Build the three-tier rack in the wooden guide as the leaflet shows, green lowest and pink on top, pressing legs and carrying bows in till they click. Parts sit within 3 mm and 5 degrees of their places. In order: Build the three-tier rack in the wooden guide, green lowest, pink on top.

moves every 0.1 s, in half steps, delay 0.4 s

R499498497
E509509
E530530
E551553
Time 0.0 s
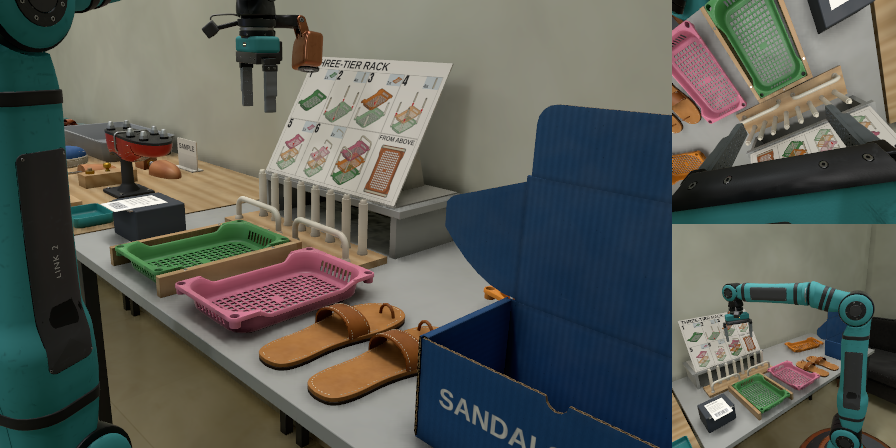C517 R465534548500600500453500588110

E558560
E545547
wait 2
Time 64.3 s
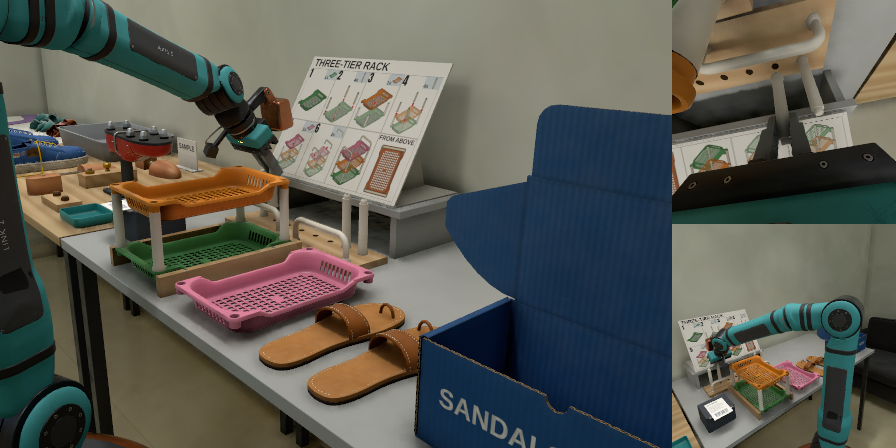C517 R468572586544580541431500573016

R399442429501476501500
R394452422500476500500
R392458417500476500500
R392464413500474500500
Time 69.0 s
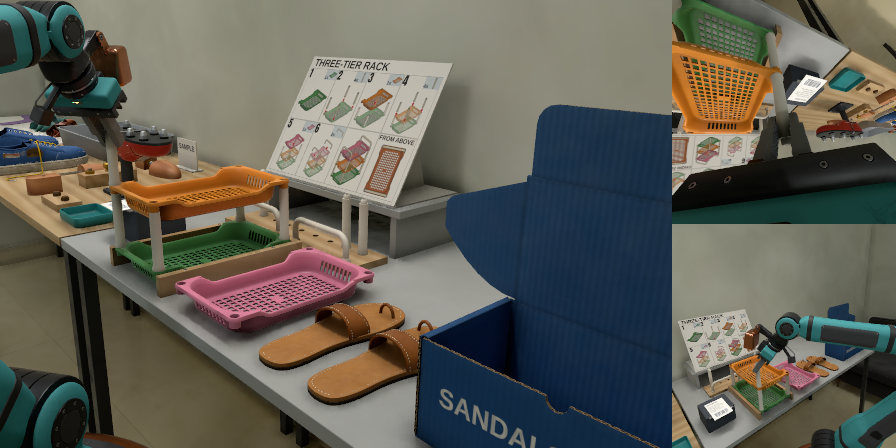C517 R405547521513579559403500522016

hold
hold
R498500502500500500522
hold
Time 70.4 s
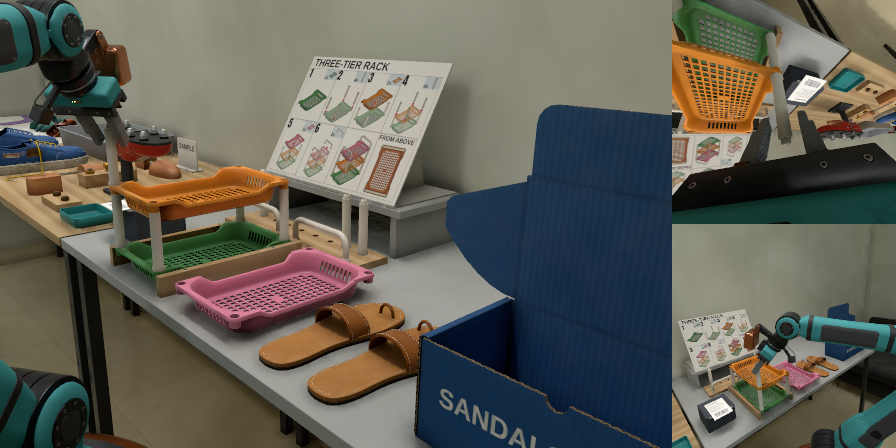C517 R404546520513580559403500522038

R567500603500508500500
R578504610501510498497
R586510611501510498497
R591514609501512498500
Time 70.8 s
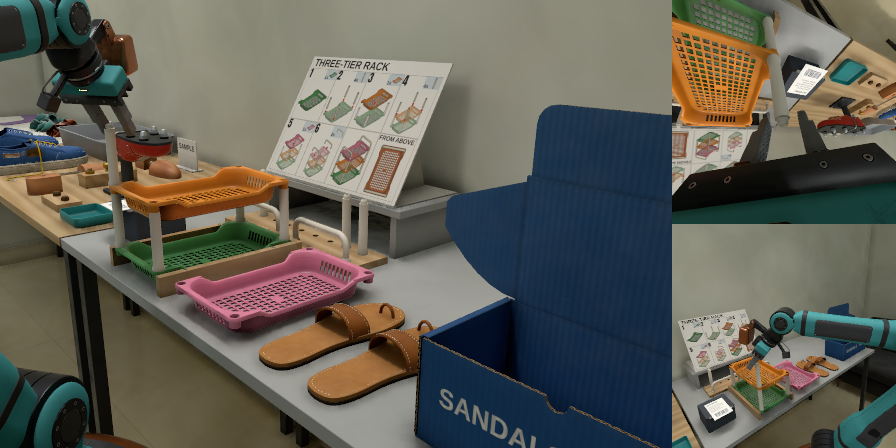C517 R407542527515579559403500524038

R593520608502512499500
R591526608502514499500
R588536605502514499500
R586544603503514497497
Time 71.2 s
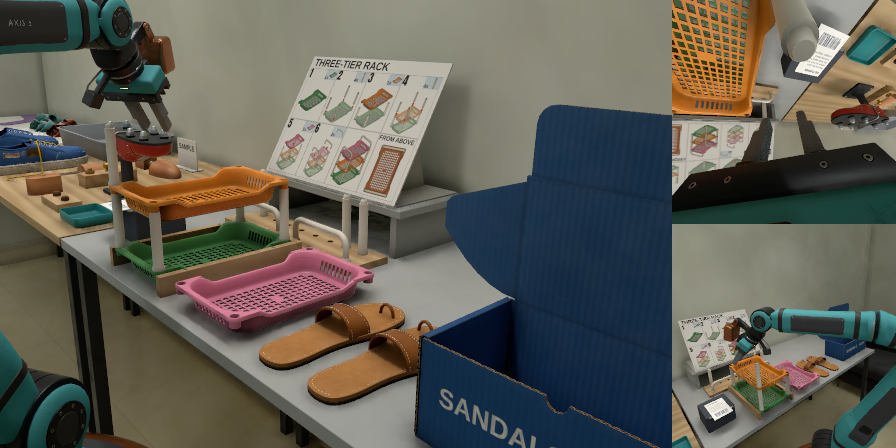C517 R420543545518579558404500530035

R584552601503514497500
R582556601503514497500
R580558601502514499500
R577562597502512499500
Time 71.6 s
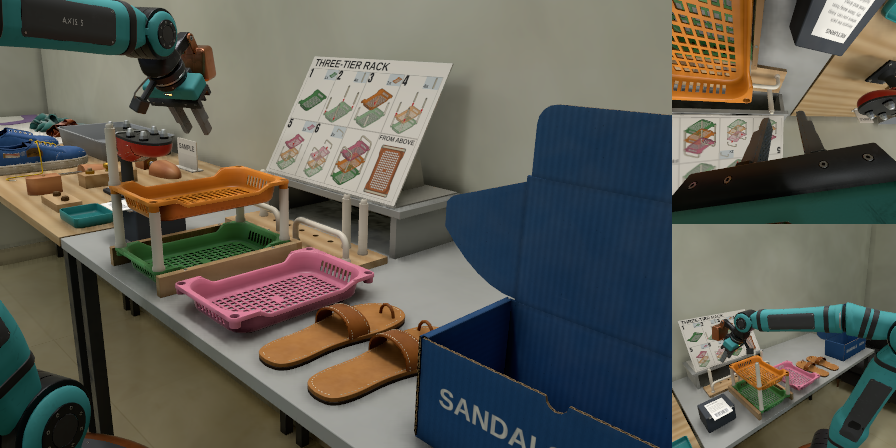C517 R435548562522579557407500537032

R569562589502512499500
R561558577502510499500
R546548559502508499500
R533538541
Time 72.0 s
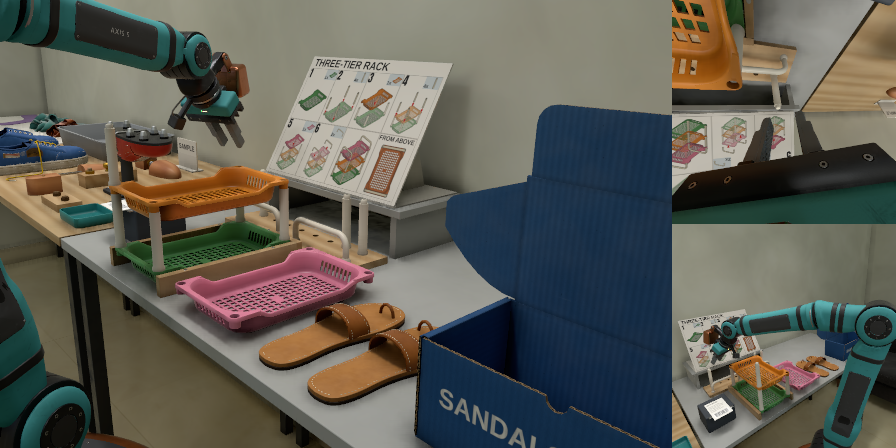C517 R449557579527579556410500544032

R517522523
R507508508502502499500
hold
hold
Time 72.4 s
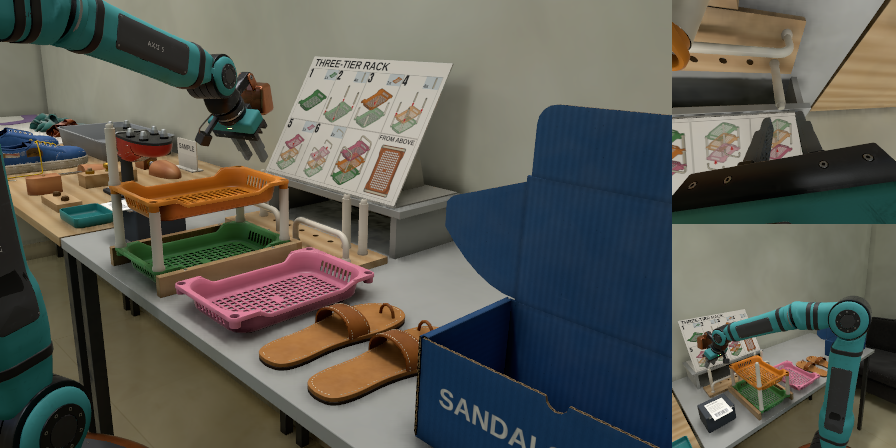C517 R459567592530578554413500549032

R499498498
hold
hold
hold
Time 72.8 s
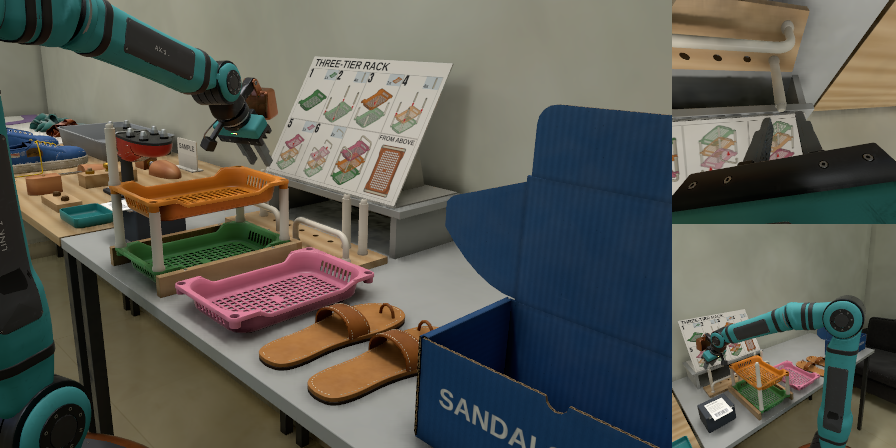C517 R460569594531578555413500549032

hold
R500496496
R499496494
hold
R500496496
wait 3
R501516502
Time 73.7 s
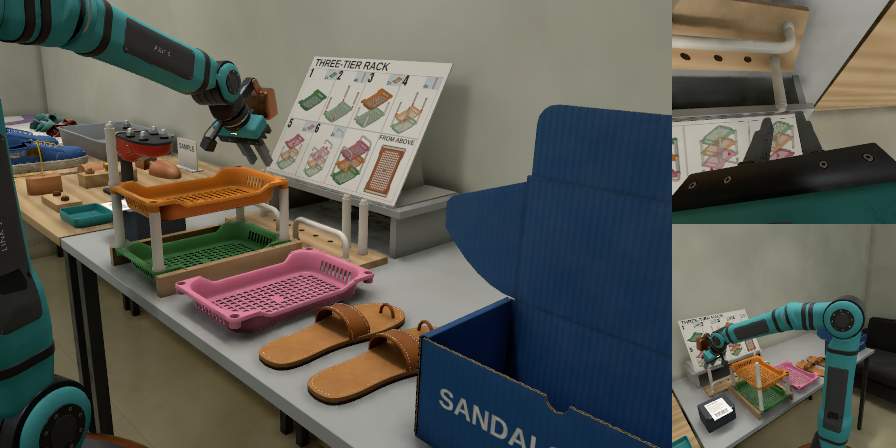C517 R460569594531578555413500550032

R503534505
R505550509
R505554509
R505550509
R503542505
R502526503
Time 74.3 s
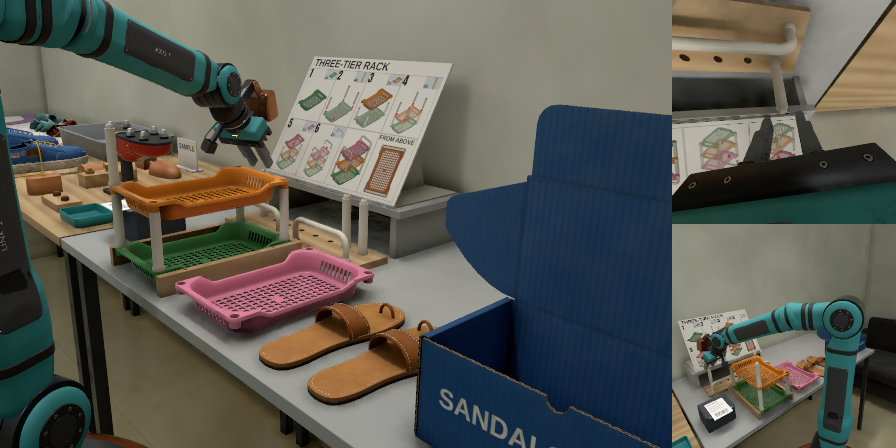C517 R461571594531578555413500550032

hold
hold
R499498498
R499498498499500498468
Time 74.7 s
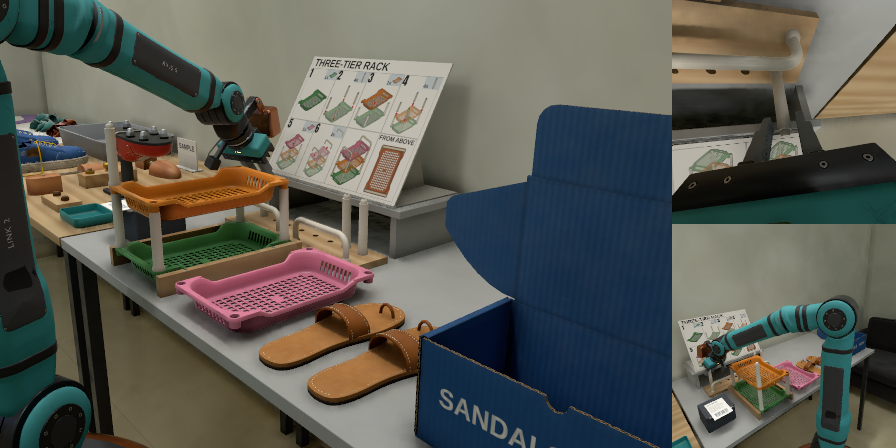C517 R462580596531578554413500550032

hold
hold
hold
hold
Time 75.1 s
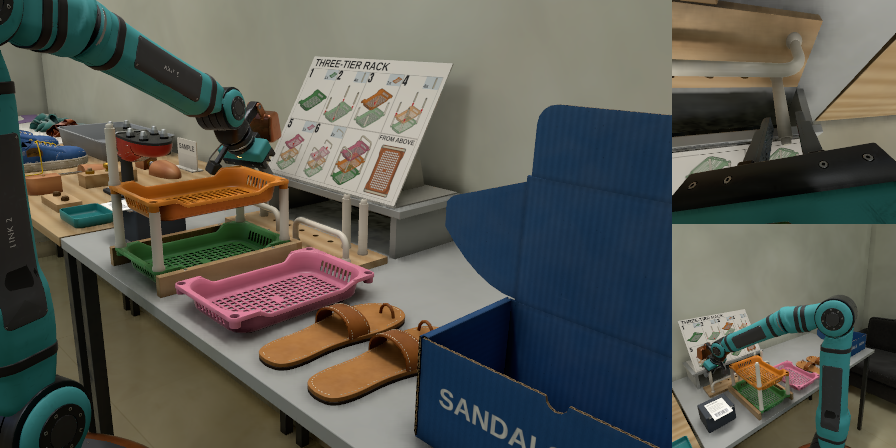C517 R462582596531578555413500550031

hold
R499490498
R499482498
R498470497
R499462494
R498442485
R495422471
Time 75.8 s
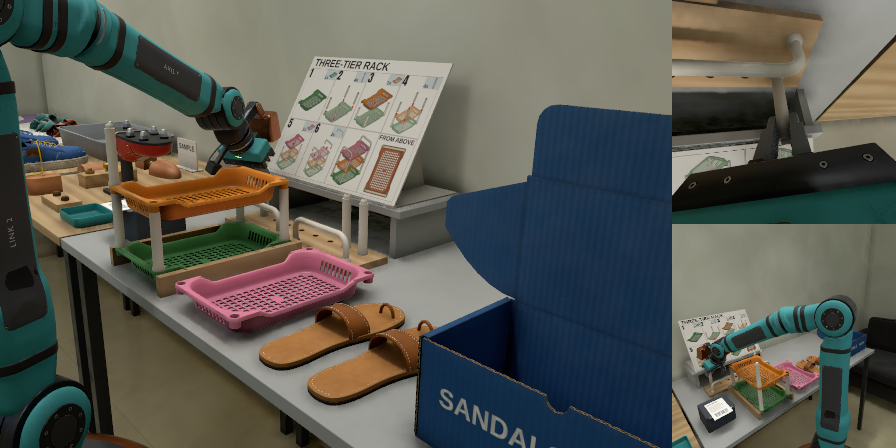C517 R462582596531578554413501550016

R489402453
R486390434
R482388420
R480390412
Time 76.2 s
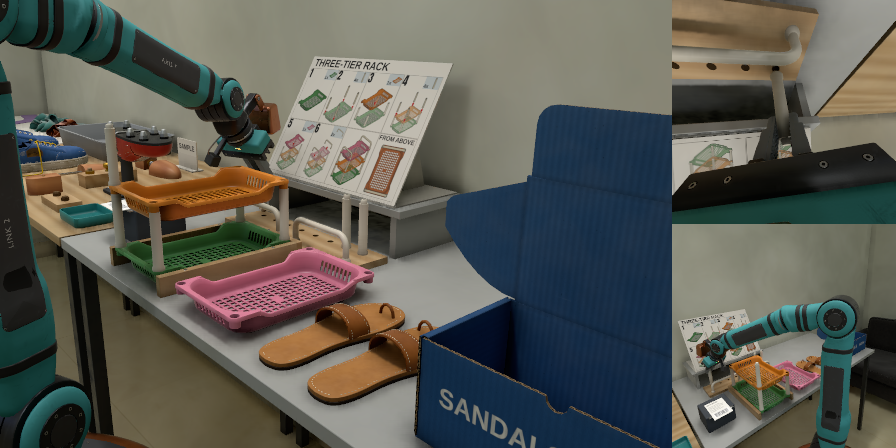C517 R462577596531578554413501550016

R478398409
R477410407500502500500
R476430413
R476448422
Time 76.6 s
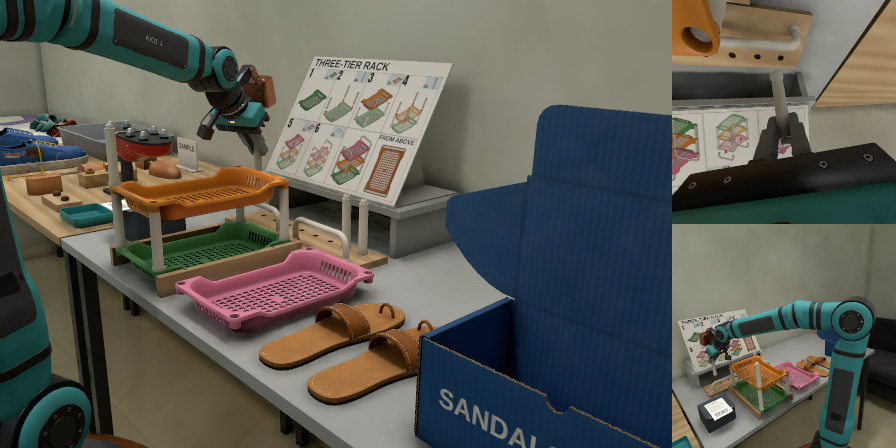C517 R460560587531578554413501549016

R480474438500500500500
R486494455
R489504474
hold
